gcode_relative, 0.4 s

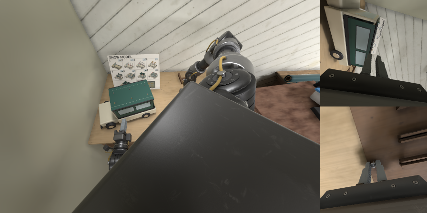R 273 -626 22, 0 0 -100, -75 -67 0, 15. L 413 -136 216, 67 -74 -7, 6 -3 100, 13. Base. Head -52 57. Camera 93 -55 788, 33 -42 -84, -79 -62 0

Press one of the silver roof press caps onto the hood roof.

T1 G91 G1 X24.1 Y25.3 Z62.2 A0.0 B0.0 C0.0 S0.0
